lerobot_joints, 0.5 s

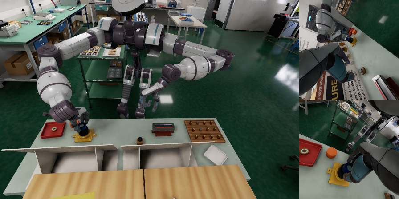R joints 111 21 -98 70 114 -107 -137, 726 -89 103, -1 0 -100, -99 -13 1, 44, tips 22 24 154, 30 89 155, 6 87 155. L joints 87 83 -64 133 78 -46 -28, 581 285 212, 41 13 -90, -32 95 -1, 23, tips 22 -28 154, 22 -88 155, 9 -54 92. Torso joints 450. Camera 1249 416 826, -77 -15 -62, -24 97 7
{"right_j1.pos": 111.3, "right_j2.pos": 21.5, "right_j3.pos": -98.2, "right_j4.pos": 69.6, "right_j5.pos": 114.0, "right_j6.pos": -107.3, "right_j7.pos": -137.3, "right_grip.pos": 37, "right_thumb_x.pos": 21.8, "right_thumb_y.pos": 23.7, "right_thumb_z.pos": 153.5, "right_index_x.pos": 29.7, "right_index_y.pos": 89.2, "right_index_z.pos": 154.6, "right_middle_x.pos": 5.7, "right_middle_y.pos": 86.6, "right_middle_z.pos": 155.1, "left_j1.pos": 86.6, "left_j2.pos": 83.0, "left_j3.pos": -63.5, "left_j4.pos": 133.0, "left_j5.pos": 78.5, "left_j6.pos": -46.3, "left_j7.pos": -28.1, "left_grip.pos": 19, "left_thumb_x.pos": 21.8, "left_thumb_y.pos": -27.6, "left_thumb_z.pos": 153.5, "left_index_x.pos": 22.1, "left_index_y.pos": -88.2, "left_index_z.pos": 154.6, "left_middle_x.pos": 8.7, "left_middle_y.pos": -53.8, "left_middle_z.pos": 92.4, "t1.pos": 449.8}

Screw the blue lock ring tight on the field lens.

{"right_j1.pos": 108.5, "right_j2.pos": 33.1, "right_j3.pos": -93.4, "right_j4.pos": 77.6, "right_j5.pos": 123.5, "right_j6.pos": -81.2, "right_j7.pos": -92.6, "right_grip.pos": 20, "right_thumb_x.pos": 23.4, "right_thumb_y.pos": 50.3, "right_thumb_z.pos": 147.1, "right_index_x.pos": 29.5, "right_index_y.pos": 70.8, "right_index_z.pos": 150.4, "right_middle_x.pos": 6.4, "right_middle_y.pos": 77.8, "right_middle_z.pos": 151.6, "left_j1.pos": 86.5, "left_j2.pos": 83.1, "left_j3.pos": -63.6, "left_j4.pos": 133.0, "left_j5.pos": 78.5, "left_j6.pos": -46.1, "left_j7.pos": -28.2, "left_grip.pos": 20, "left_thumb_x.pos": 22.5, "left_thumb_y.pos": -28.3, "left_thumb_z.pos": 153.5, "left_index_x.pos": 21.7, "left_index_y.pos": -87.8, "left_index_z.pos": 154.5, "left_middle_x.pos": 8.7, "left_middle_y.pos": -53.9, "left_middle_z.pos": 92.6, "t1.pos": 450.4}
